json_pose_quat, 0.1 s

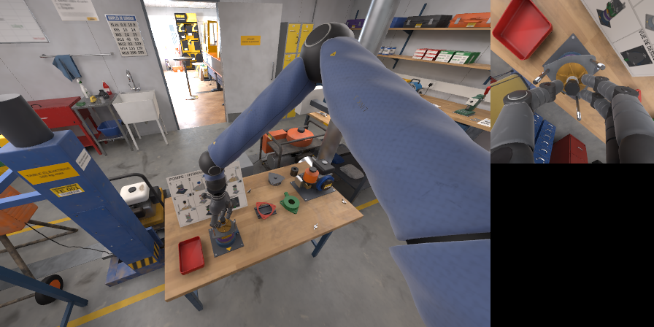R 578 116 185, 0 -1 -100, 91 -42 1, 31, tips 0 -27 176, 15 26 178, -15 26 178. Base. Camera 143 -1 889, 77 1 -63, 2 -100 0
{"arm": {"position": [0.578, 0.116, 0.185], "rotation": [0.004, 0.841, 0.541, 0.000], "gripper": 0.031, "thumb": [0.000, -0.027, 0.176], "index": [0.015, 0.026, 0.178], "middle": [-0.015, 0.026, 0.178]}, "base": [0.000, 0.000, 0.000]}

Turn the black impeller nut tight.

{"arm": {"rotation": [0.004, 0.832, 0.555, 0.000], "gripper": 0.028, "thumb": [0.000, -0.025, 0.176], "index": [0.015, 0.023, 0.178], "middle": [-0.015, 0.023, 0.178]}}
